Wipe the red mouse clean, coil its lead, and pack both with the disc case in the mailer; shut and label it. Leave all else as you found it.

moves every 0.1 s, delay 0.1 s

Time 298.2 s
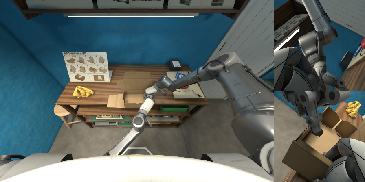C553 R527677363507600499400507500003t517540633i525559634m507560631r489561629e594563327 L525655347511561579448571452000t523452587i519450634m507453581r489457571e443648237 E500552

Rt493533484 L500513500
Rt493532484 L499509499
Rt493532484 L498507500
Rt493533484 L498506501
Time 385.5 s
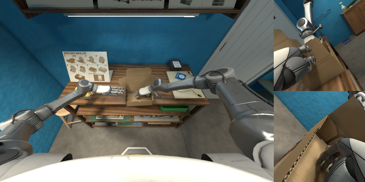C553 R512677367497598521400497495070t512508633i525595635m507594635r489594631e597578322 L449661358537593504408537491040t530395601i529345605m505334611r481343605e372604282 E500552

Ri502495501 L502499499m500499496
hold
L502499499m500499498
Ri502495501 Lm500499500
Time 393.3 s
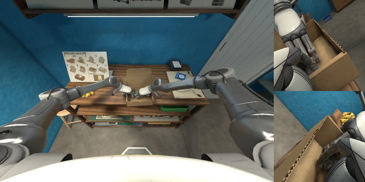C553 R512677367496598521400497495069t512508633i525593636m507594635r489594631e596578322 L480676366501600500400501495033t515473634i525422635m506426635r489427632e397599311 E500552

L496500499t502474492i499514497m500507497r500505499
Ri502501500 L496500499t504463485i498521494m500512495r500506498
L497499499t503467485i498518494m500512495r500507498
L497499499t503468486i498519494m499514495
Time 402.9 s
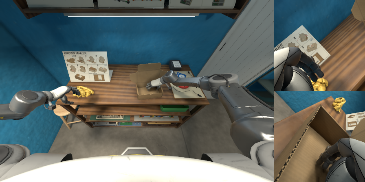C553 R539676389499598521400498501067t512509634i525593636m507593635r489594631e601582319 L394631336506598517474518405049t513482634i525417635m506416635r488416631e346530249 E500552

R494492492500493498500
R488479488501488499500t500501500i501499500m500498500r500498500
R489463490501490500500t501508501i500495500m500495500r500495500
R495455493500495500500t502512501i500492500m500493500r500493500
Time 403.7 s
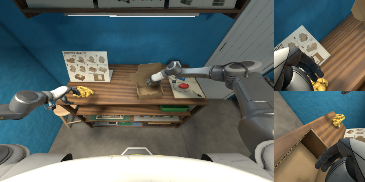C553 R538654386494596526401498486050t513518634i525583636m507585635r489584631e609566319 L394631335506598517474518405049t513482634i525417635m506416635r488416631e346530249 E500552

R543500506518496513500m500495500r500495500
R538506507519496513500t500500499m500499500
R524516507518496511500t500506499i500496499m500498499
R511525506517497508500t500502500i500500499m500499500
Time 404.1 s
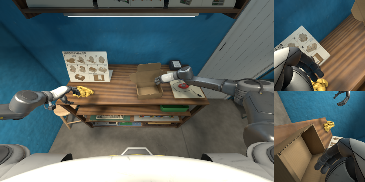C553 R552654390475584548404484477043t514520634i525579636m507580635r489579631e621578305 L394631336506598517473518405049t513482634i525417635m506416635r488416631e345530249 E500552

R502530506517497507500t500504500i500498500
R501530506515497506500t500508499i500494500m500497500r500494500
R501528504509499504500t500502500i500497500r500496500
R501524502t500503500i500495500m500495500r500495500
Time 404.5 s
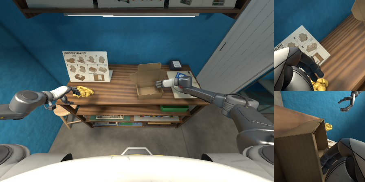C553 R554665393465569563407481469032t515527634i525574635m507578635r489576631e617597298 L394631336506598517474518405049t513482634i525417635m506416635r488416631e346530249 E500552

R500515500t500502501i500496500m500495500r500495500
Rr500495500
R501501499t501504500i500495500m500495500r500495500
R501501499t501505500i500495500m500495500r500495500
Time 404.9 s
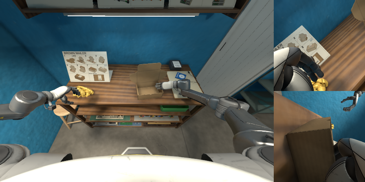C553 R554671394465568564407481469025t515530634i525570635m507573635r489570631e612603297 L394631336506598517474518405049t513482634i525417635m506416635r488416631e346530249 E500552

R500501499501500500500i500495500m500495500r500495500
R500501499t501504500i500495500m500495500r500495500
R501501498t501504500i500495500m500495500r500495500
R501501498t501504500i500495500m500495500r500495500
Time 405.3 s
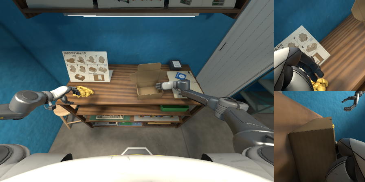C553 R554672394465568564407481469014t516534634i525563635m507566635r489564631e612603297 L394631336506598517474518405049t513482634i525417635m506416635r488416631e345530249 E500552

R500503499t500499500i500495500m500495500r500495500
R500504499t500499500i500501500m500495500r500494500
R501505499m500495500r500499500
R501507499m500495500
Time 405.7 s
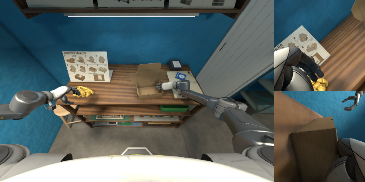C553 R554673394465568564407481469010t516534635i525560636m507560635r489559632e611604298 L394631336506598517474518405049t513482634i525417635m506416635r488416631e346530249 E500552

R501508499t500504499i500497499m500500499r500498499
R502510499t501512497i499492498m500499499
R502511499t502519494i498489496m499497498r500497499
R501512499t502521493i498490497m499495498r500496498
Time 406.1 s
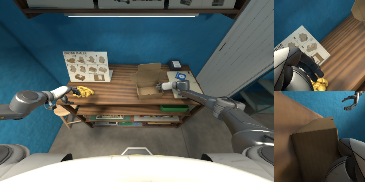C552 R554674395465569563407480470006t516535634i525558635m507559635r489559632e610604299 L394631336506598517474518405049t513482634i525417635m506416635r488416631e346531250 E500552

R501512499t502521493
Rt502521493m500495498
Rt502520493i499491496r500497499
Rt502520493
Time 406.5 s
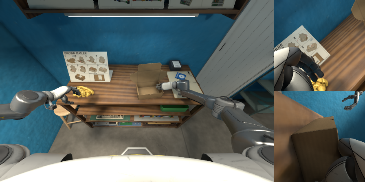C552 R554674395465570562407480470005t516536634i524557635m506558635r489559631e610604300 L394631336506598517474518405049t513482634i525417635m506416635r488416631e346531251 E500552

Rt501514495i499494497m500497498r500498499
R501508499t500504499i499498500m500499500r500499500
R501505499t500499500i499500500m500501500r500501500
R501502499i500501500
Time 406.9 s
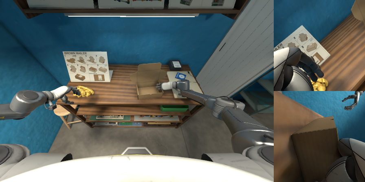C552 R554674395465570562407481470006t516536634i524558635m506558635r488559632e610604300 L394631336506598517474518405049t513482634i525417635m506416635r488416631e346531250 E500552

R501496499i500500499
R502483496
R503468493t500498500i500502500m500502500r500502500
R504454489t499495500i500508501m500507500r500508500
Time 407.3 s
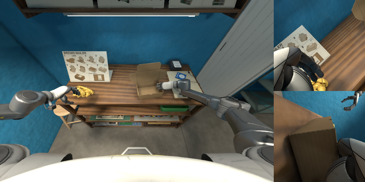C553 R554669393465569564407481470009t516534634i524559635m506559635r488561632e613602297 L394631336506598517474517405049t513482634i525417635m506416635r488416631e345530248 E500552

R505450486500501501500t499492499i500515500m500512500r500508499
R504455481496506501500t498489499i500519500m500514500r501513499
R501464476491512502500t498490499m500513500r500513499
R499472470487518503500t499495500i501506500r500510500
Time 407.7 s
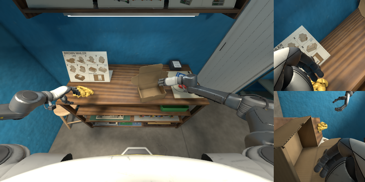C553 R555650387470571563405480477034t514524634i524576635m506573635r489573631e627590292 L394631336506598517473518405049t513482634i525417635m506416635r488416631e345530249 E500552

R498477466485521504500t500500501r500504500
R497479464485522504500t500502500
R497480464484522503500t500502500
R497481465484522503500
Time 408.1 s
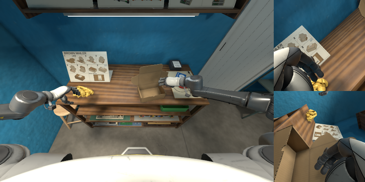C553 R555641372485583554404474513040t514522634i525579635m506579635r489579631e638576284 L394631336506598517473518405049t513482634i525417635m506416635r488416631e345530249 E500552

R498480466484522503500
R499480466484522503500
R499480466484522503500
R499481466484522502500
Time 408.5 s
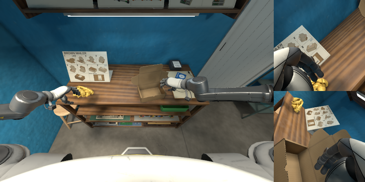C553 R554633357496593536416477550040t514522634i525579635m506579635r489579631e642555284 L394631336506598517474518405049t513482634i525417635m506416635r488416631e345530249 E500552

R500483469485520501500
R500490481491512501500
R500496493497504500500
hold
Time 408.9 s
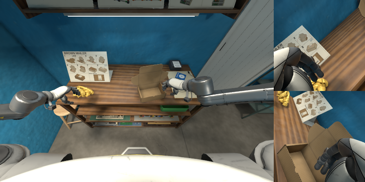C553 R554628347500598520431485571040t514522634i525579635m506579635r489579631e643543284 L394631336506598517474518405049t513482634i525417635m506416635r488416631e346530249 E500552

hold
B501499500
B504494500
B511485500
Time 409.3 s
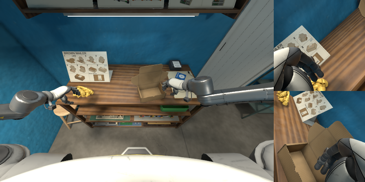C553 R554628347500598520431486571040t514522634i525579635m506579635r489579631e642543284 L394631336506598517474518405049t513482634i525417635m506416635r488416631e345530249 E500552

B518475500
B525466500
B530459499
B534453499
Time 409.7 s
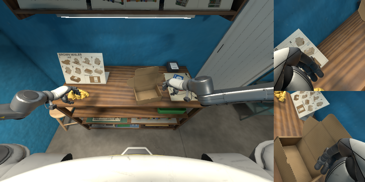C552 R555628347500598520431486571040t514522634i525579635m506579635r489579631e641543283 L395631336506598517473518405049t513482634i525417635m506416635r488416631e344531249 E500552

B537449499
B539447500
B539447499
B537449499
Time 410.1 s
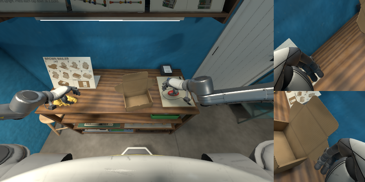C553 R554628347500598520431486571040t514522634i525579635m506579635r489579631e639543282 L394631336506598517474518405049t513482634i525417635m506416635r488416631e343531247 E500552

B533454499
B529460500
B524468500
B517477500
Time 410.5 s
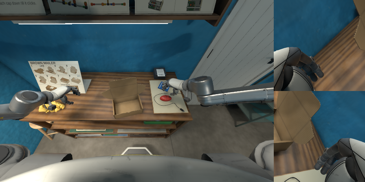C553 R553628346500598520431486571040t514522634i525579635m506579635r489579631e639543282 L394631335505598517473517405049t513482634i525417635m506416635r488416631e342530247 E500552

B509487499
hold
hold
hold
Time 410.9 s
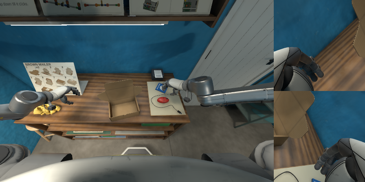C553 R553628346500598520431486571040t514522634i525579635m506579635r489579631e641543284 L394631335505598517474517405049t513482634i525417635m506416635r488416631e345530248 E500552

hold
hold
hold
hold
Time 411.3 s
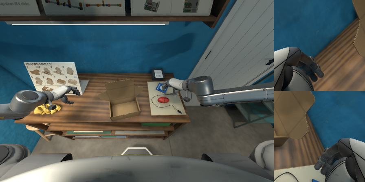C553 R554628347500598520431486571040t514522634i525579635m506579635r489579631e642543284 L394631336506598517473518405049t513482634i525417635m506416635r488416631e345530249 E500552

hold
hold
hold
E494500
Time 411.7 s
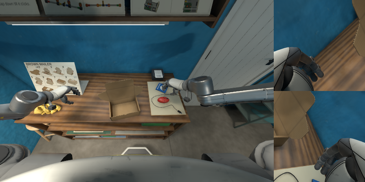C553 R554628347500598520431486571040t514522634i525579635m506579635r489579631e642543284 L394631336506598517474518405049t513482634i525417635m506416635r488416631e346530249 E500552

E479500
E462499
E458499
hold
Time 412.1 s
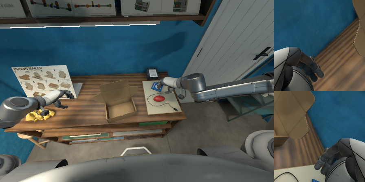C553 R543628351498598520424486564040t514522634i525579635m506579635r489579631e636543298 L385631325504598517483518403049t513482634i525417635m506416635r488416631e344530234 E495552

hold
hold
hold
hold
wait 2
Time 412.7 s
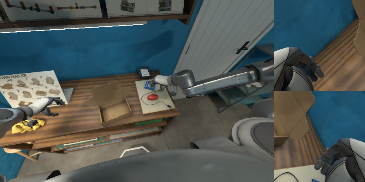C552 R533628354497598520420486558040t514522634i525579635m506579635r489579631e631543308 L378631316503598517490518402049t513482634i525417635m506416635r488416631e345531223 E490552

Li500499500
Lt499504501i499494501m500507497r500503499
Lt497514501i496484501m499523484r500518491
Lt496522500i494478500m499534464r500536472
Lt497523498i494480498m500528456r501537454
Li495487498m501514467r501520452
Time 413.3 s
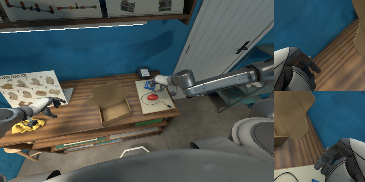C552 R533628354497598520420486558040t514522634i525579635m506579635r489579631e631543308 L378631316503598517490518402062t510499635i520397636m505446609r487445612e345531223 E490552

Lr501505469
Lm501501493r500501490
Lm500499495r500500496
Lm500499496r500500498
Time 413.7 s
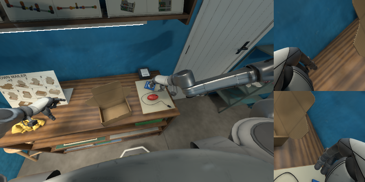C552 R533628354497598520420486558040t514522634i525579635m506579635r489579631e631543308 L378631316503598517490518402072t509510633i516388634m507454583r489457574e345531223 E490552

Rt500499500i500502501m500499500
Rt499492502i498511503m499488494r499493497
Rt496480502i495520502m499474475r499476484
Rt496474500i493527499m500470455r500465462
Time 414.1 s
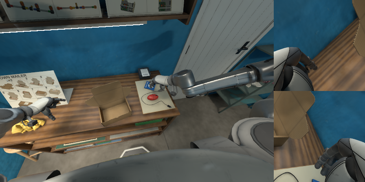C552 R533628354497598520420486558044t513518635i524586637m506571631r488575629e631543308 L378631316503598517490518402073t509510633i516388634m506453580r489457571e345531223 E490552

Rt497476497i494522496m501481457r501473448
Ri498513497m501496474r501489459
Ri498504498m501500489r501498482
Rm500500495r500500494
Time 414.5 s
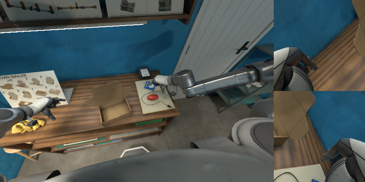C552 R533628354497598520420486558071t509491633i518610635m506547584r489543575e631543308 L378631316503598517490518402073t509510633i516388634m506453580r489457571e345531223 E490552

Rr500501497
Ri499503499
Rr500501499
hold
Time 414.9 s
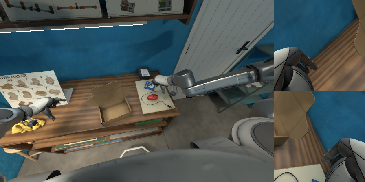C552 R533628354497598520420486558071t509490633i516609635m506547580r489544571e631543308 L378631316503598517490518402073t509510633i516388634m506453580r489457571e345531223 E490552

hold
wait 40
R505505512497512501500t501505501i500498501 L525504497499513504500
R510511526493525501500t501508501i500495501 L549510496498526508500
R513514533492531502500t502511501i500492501 L560512496498531509500
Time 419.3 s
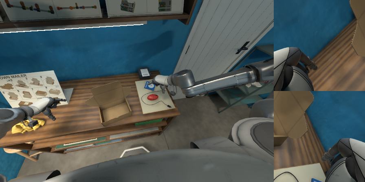C552 R534629357498598518424486563071t509491633i516611635m506547580r489544571e630544309 L381632316502599517483517403073t509510633i516388634m506453580r489457571e344531224 E490552

R513514535492532503500t502511500i500491500 L561512496499531509500
R514515534493533503500t502511499i500490500e484510517 L561511498499529508500e502510550
R514514534494533504500t502510495i500490498e483510518 L560511502500526508500e505508560
R514513534496534504500t502510492i500489494 L560511509502521507500e510514566
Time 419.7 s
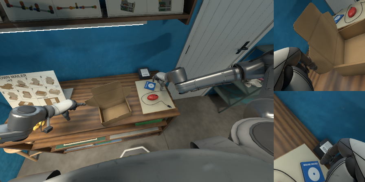C552 R539636370499600506461494592051t511505634i516600635m506547580r489544571e625548315 L407637315496599515441510420073t509510633i516388634m506453580r489457571e344537239 E490552

R514514533497534504500t503510490i500490492 L560512514504517506500e516520569
R513514533498534505500t502510492i500490490 L560512516506514506500e522521571
R513514533499534504500t502510496i500491494 L561512517506514506500
R514515532500534504500t501507499i501490497 L560513518506514506500
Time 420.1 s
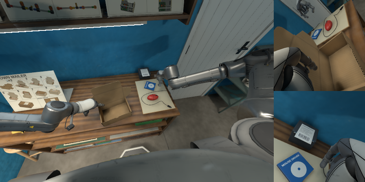C552 R545642384493600501509499600031t514519623i516585627m506547580r489544571e619554321 L432643320491597522421506439073t509510633i516388634m506453580r489457571e350545268 E490552

R513514532500534503500i501497499 L555515517506513505500
R513514533501535502500t500502500i500496500e470519518 L538522515506509504500e531527541
R512514532502535501500t500503500i500497500e467519519 L519530514506505503500e523530523
R510513531502534500500t499495502i501496499e464521518 L504537512506502502500e512536507
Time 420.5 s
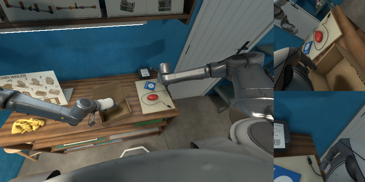C553 R550649399488599505556503583020t515525622i517578624m506547580r489544571e608562327 L453651328487594532411503455073t509510633i516388634m506453580r489457571e365554292 E490552

R509512530502533500500t500507498i502486496m500500497r500500498e460522517 L496541512506500502500e507540499
R509512530502532499500t500502499i500498500m500501500r501500500e456522516 L493543512506500502500e505541494
R510513530502531498500t501511497i501494499m500500499r500500499e451522516 L492542512506500502500e506539492
R510512529502530498500t500499500i499506502m500500502r500500501e444522514 L491531515506500501500e504529494
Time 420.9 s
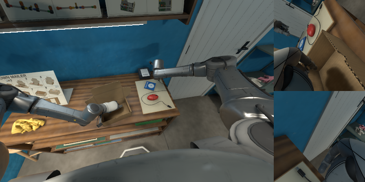C552 R555655413491599511588503547012t516529622i518568622m507547578r489544570e594570334 L454668334484590540410503457073t509510633i516388634m506453580r489457571e370570294 E490552

R509510526502527498500m500500501e441521512 L491518519505501501500
R505505515502517499500r500500501 L493508521504505501500
R502500504501507499500 L496503520502510501500
R502498499 L498499520501514500500
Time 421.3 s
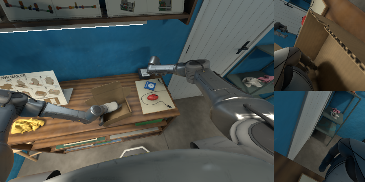C553 R559660423497599515599501513015t516528622i518573624m507547580r489544571e575577338 L452677342484587547408505461073t509510633i516388634m506453580r489457571e372578292 E490552

L499498520500515500500
L495499522500510500500
L493498521
L497488502498500499500
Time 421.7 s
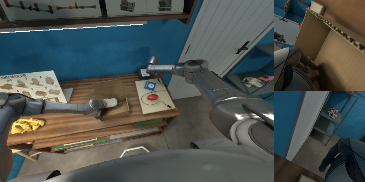C552 R559659423498599515599500511016t516528622i518574624m507547580r489544571e574577339 L451677352493586550402504478073t509510633i516388634m506453580r489457571e371580290 E490552

L503477481496500499500
L506464473495500499500
L505455475494500499500e497447513
L503452478493500499500e497442510
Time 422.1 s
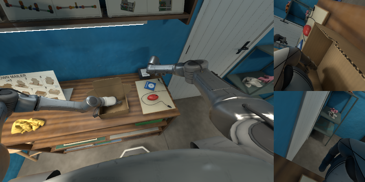C553 R559659423498599515599500512016t516528622i518574624m507547580r489544571e574577338 L451669348494589546402505479073t509510633i516388634m506453580r489457571e369570292 E490552

L498454479493499499500
L484461479493494497500
L468470478494489495500
L453479477494486494500
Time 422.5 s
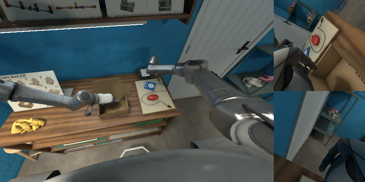C553 R559660423498599515599500512016t516528622i518574624m507547580r489544571e574577338 L448650338495593537403505475073t509510633i516388634m506453580r489457571e364548291 E490552

L442484477494483493500
L438487478494482492500
L437488479494482492500
L438488479494481493500
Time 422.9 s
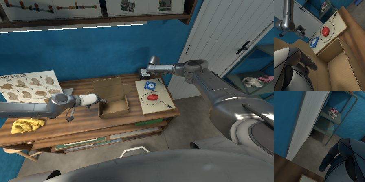C552 R559659423498599515599500512016t516528622i518574624m507547580r489544571e574577339 L426643330497596528413511452073t509510633i516388634m506453580r489457571e349545265 E490552

L438487479494481493500
L439487479494482493500
L439488478494482493500
L440489479494482493500
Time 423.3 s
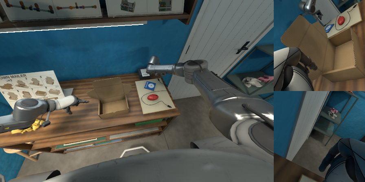C552 R559659424498599515599500512016t516528622i518574624m507547580r489544571e574578339 L400637321501598519430514430073t509510633i516388634m506453580r489457571e343543235 E490552

L442489479495483493500
L460492485497488496500
hold
L498499498
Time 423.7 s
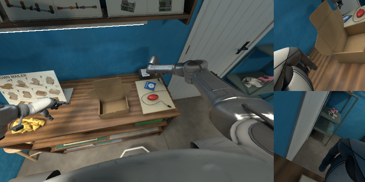C552 R559659424498599515599500512016t516528622i518574624m507547580r489544571e574578339 L378633314507599513449515415073t509510633i516388634m506453580r489457571e344537219 E490552

L500499499
L500499498500500500500
hold
R501498498
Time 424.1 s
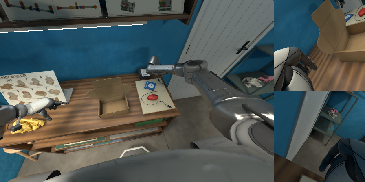C552 R559660424498599515599500512016t516528622i518574624m507547580r489544571e574578339 L377633314507599512450514415073t509510633i516388634m506453580r489457571e344537218 E490552

R502497498
R503498498
hold
hold
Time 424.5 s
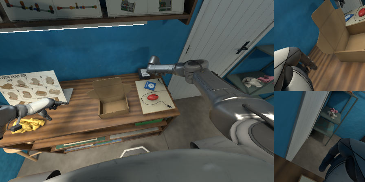C552 R559659424498599515599500512016t516528622i518574624m507547580r489544571e575577339 L377633314507599512450514415073t509510633i516388634m506453580r489457571e344537218 E490552

hold
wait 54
R501501498
R501514496
R501528494
